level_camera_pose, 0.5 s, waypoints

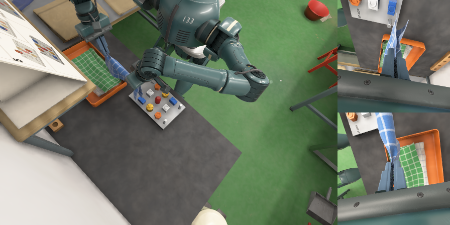R -162 593 477, 25 94 -25, -71 0 -70, 4. L -31 593 345, -25 94 24, -70 -1 -71, 3. Base. Camera 800, 15 92 36, 99 -16 0
R459648369525594475429500430004 L492648336475594524430499429003 B500500500

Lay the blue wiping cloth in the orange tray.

R434652394524594475428500430004 L467652361475594524430499429004
